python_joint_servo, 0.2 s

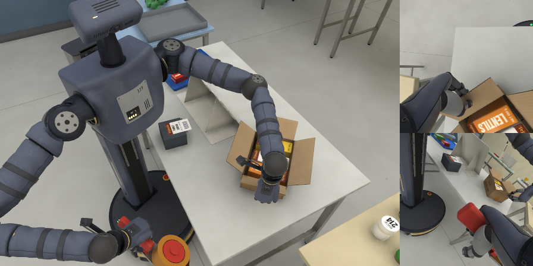R joints 38 75 -56 116 107 -65 -64, 352 -261 125, -9 -1 -100, -6 100 0, 6, tips -3 11 123, 20 33 74, 5 30 76, -8 23 75, -18 29 88. L joints 79 22 -90 69 81 -87 -21, 568 150 138, -23 60 -76, -27 71 65, 0, tips 15 -37 124, 20 -49 125, 4 -50 125, -13 -51 121, -28 -52 110. Torso joints 710. Base. Camera 752 -377 1024, -45 49 -75, 76 65 -3
right.servo_j([0.657, 1.309, -0.975, 2.025, 1.876, -1.137, -1.123])
right.gripper.move(0.006)
right.move_thumb(-0.003, 0.011, 0.123)
right.move_index(0.020, 0.033, 0.074)
right.move_middle(0.005, 0.030, 0.076)
right.move_ring(-0.008, 0.023, 0.075)
right.move_little(-0.018, 0.029, 0.088)
left.servo_j([1.386, 0.377, -1.563, 1.213, 1.414, -1.510, -0.366])
left.gripper.move(0.000)
left.move_thumb(0.015, -0.037, 0.124)
left.move_index(0.020, -0.049, 0.125)
left.move_middle(0.004, -0.050, 0.125)
left.move_ring(-0.013, -0.051, 0.121)
left.move_little(-0.028, -0.052, 0.110)
torso.move(0.710)
base.move(0.000, 0.000, 0.000)

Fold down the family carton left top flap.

right.servo_j([0.655, 1.323, -0.970, 2.038, 1.880, -1.123, -1.130])
right.gripper.move(0.005)
right.move_thumb(-0.003, 0.012, 0.123)
right.move_index(0.020, 0.035, 0.072)
right.move_middle(0.005, 0.031, 0.072)
right.move_ring(-0.008, 0.022, 0.071)
right.move_little(-0.016, 0.028, 0.087)
left.servo_j([1.394, 0.316, -1.577, 1.274, 1.412, -1.511, -0.339])
left.move_thumb(0.019, -0.069, 0.107)
left.move_index(0.019, -0.034, 0.118)
left.move_middle(0.005, -0.041, 0.121)
left.move_ring(-0.012, -0.047, 0.120)
left.move_little(-0.025, -0.048, 0.109)
torso.move(0.709)
base.move(0.000, 0.000, 0.001)
